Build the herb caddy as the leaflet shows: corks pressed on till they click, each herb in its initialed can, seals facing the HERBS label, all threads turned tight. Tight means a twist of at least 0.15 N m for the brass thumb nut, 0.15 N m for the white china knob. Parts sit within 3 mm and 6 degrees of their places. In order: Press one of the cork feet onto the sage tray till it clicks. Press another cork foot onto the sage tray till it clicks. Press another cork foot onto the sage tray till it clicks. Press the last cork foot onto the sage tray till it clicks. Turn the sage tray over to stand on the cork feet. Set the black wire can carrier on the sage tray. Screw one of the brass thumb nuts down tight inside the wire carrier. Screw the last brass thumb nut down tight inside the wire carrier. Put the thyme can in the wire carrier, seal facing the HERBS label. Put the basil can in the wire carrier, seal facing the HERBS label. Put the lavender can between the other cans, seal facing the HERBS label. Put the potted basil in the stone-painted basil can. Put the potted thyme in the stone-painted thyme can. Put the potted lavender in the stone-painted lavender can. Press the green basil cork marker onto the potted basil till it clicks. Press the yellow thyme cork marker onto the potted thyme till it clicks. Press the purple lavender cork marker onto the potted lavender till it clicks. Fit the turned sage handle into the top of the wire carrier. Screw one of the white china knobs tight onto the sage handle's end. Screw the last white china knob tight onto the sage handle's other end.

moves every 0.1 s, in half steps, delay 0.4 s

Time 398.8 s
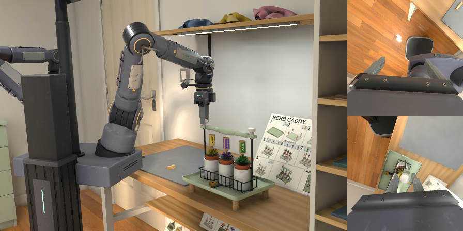C510 R526574626499600500531500595035e468489582 L353560703500600500592500462110e299497648

hold
R500500500500500500465
hold
hold
hold
hold
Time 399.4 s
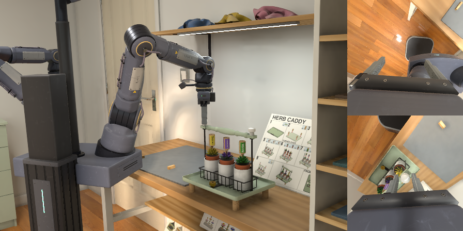C510 R526574626499600500509500600035e470491579 L353560703500600500592500462110e299497648

hold
R498498500500504500500
R498498500500524500500
R498498500500550500500
R498498500500580500500
R498498500500604500500
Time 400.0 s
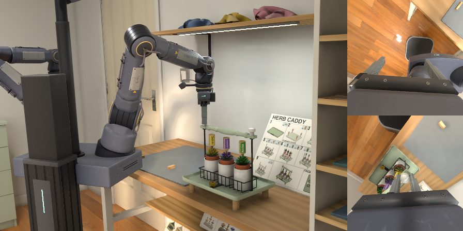C510 R526574626499600500509500600024e470491579 L353560703500600500592500462110e299497648

R500498500500614500500
R500498500500614500500
R500498500500614500500
R500498500500612500500
R500498500500612500500
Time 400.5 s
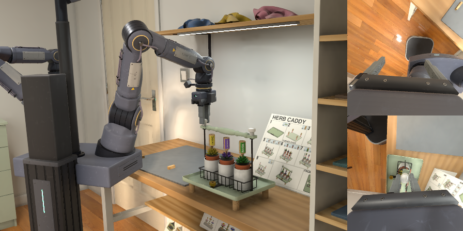C510 R526574626499600500570500571024e467487585 L353560703500600500592500462110e299497648

R500498500500612500500
R500498500500618500500
R500498500500614500500
R500498500500614500500
R502498500500614500500
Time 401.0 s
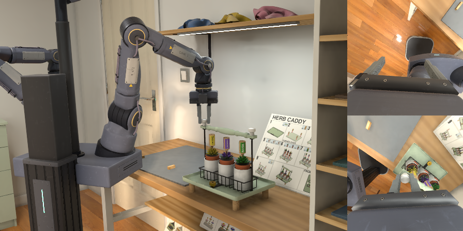C510 R526574626500600501596500472024e464483592 L353560703500600500592500462110e299497648

R502498500500614500500
R502498500500616500500
R500500498500618500500
R500498498500614500500
R500500498500616500500
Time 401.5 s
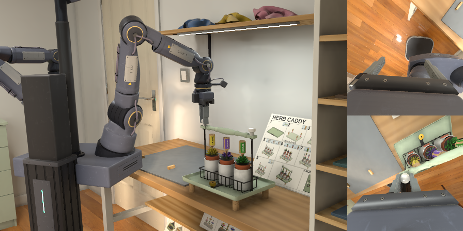C510 R526574626501600501521500402024e462481597 L353560703500600500592500462110e299497648

R499500496500614500500
R499500496500616500500
R499500496500616500500
R499500496500616500500
R499500496500614500500
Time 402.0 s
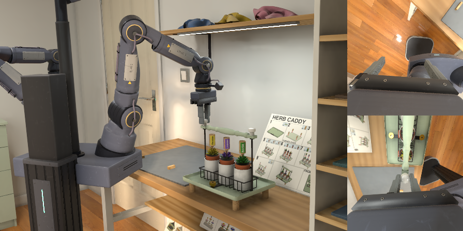C510 R526574626501600500423500436024e461480600 L353560703500600500592500462110e299497648

R499500496500614500500
R499500496500614500500
R497500496500592500500
R497500496500564500500
R497500496500536500500
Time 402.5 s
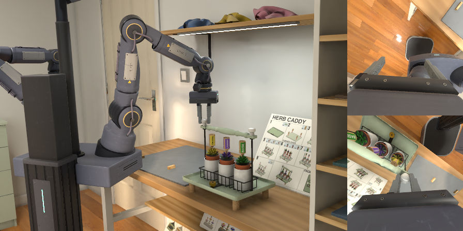C510 R526574626500600499407500538024e461479602 L353560704500600500592500462110e299497648

hold
hold
R498500498500500500511
hold
hold
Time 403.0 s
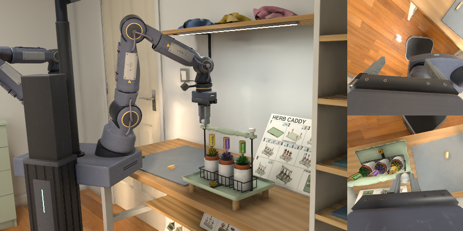C510 R526574626500600500448500585024e461479604 L353560704500600500592500462110e299497648

hold
hold
R500498498
R500498500500494500500
R500498500500476500500
R500500500500450500500
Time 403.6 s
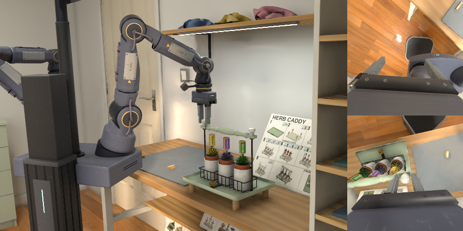C510 R526574626500600499448500585035e461479604 L353560703500600500592500462110e299497648

R500500498500420500500
R500500500500396500500e502504486
R500500500500386500500
R500500500500384500500
R498498498500386500500
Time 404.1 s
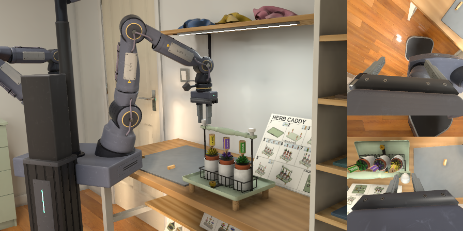C510 R526574626500600499427500569035e461479603 L353560703500600500592500462110e299497648

R498498500500384500500
R500500500500386500500
R500500500500386500500
R500498500500386500500
R500498500500384500500
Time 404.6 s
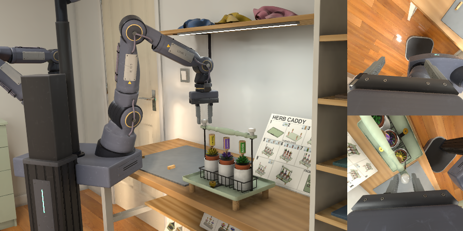C510 R526574626501600500405500469035e461480600 L353560703500600500592500462110e299497648

R500500500500386500500
R500500500498386500500
R500500500498384500500
R500500500500384500500
R500498498500384500500
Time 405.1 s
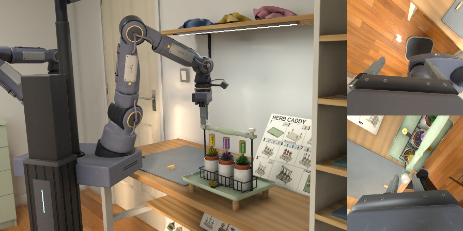C510 R526574626501600501482501402035e462480598 L353560703500600500592500462110e299497648

R498498498500384500500e505508479
R498500500500386500500
R500500500500384500500
R500500500500386500500
R500498500500384500500
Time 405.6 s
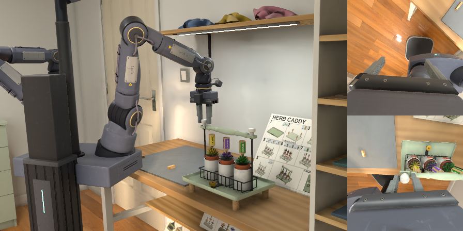C510 R526574626500600500579500438035e463481595 L353560703500600500592500462110e299497648

R500498500500386500500e509516470
R500500500500384500500
R500500500500386500500
R498500500500388500500
R500500500500410500500
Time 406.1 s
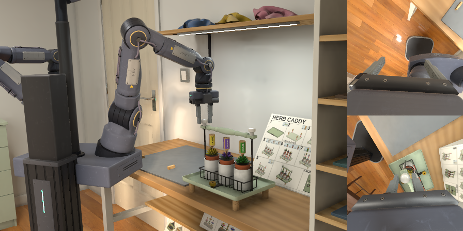C510 R526574626499600500591500541035e465484590 L353560703500600500592500462110e299497648

R500500498500436500500
R500498500500464500500
hold
hold
hold
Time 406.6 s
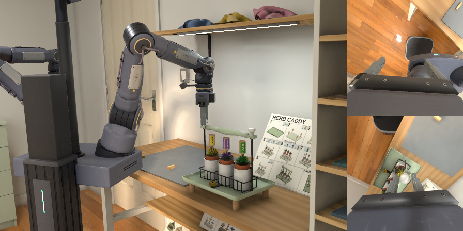C510 R526574626499600500519501598035e468489582 L353560703500600500592500462110e299497648

hold
hold
hold
R498500500500500500465
hold
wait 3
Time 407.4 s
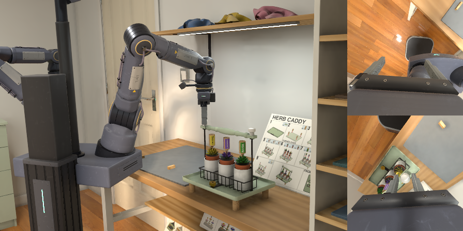C510 R526574626499600500509501600035e469490580 L353560703500600500592500462110e299497648

hold
R500498500500518500500
R500500500500550500500
R500500500500582498500
R500500500500604498500
R500500500500614500500
